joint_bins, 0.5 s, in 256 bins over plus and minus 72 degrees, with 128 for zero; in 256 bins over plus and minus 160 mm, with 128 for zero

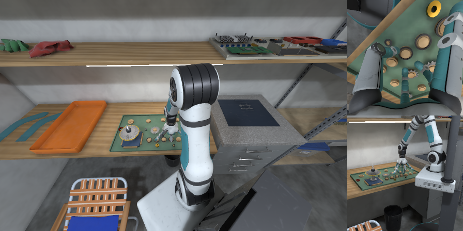R joints 22 14 132 0 34 13, 416 -143 65, 0 0 -100, 81 -58 0, 49, tips 0 -33 147, 110 -35 132, 19 26 146, -19 26 147, -113 -37 129. Torso joints 632. Base. Camera 7 138 781, 57 -42 -71, -59 -81 0

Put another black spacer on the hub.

128 129 128 128 127 128 80 128 128 128 128 128 129 128 128 128 128 128 128 128 128 128 128 128 128 128
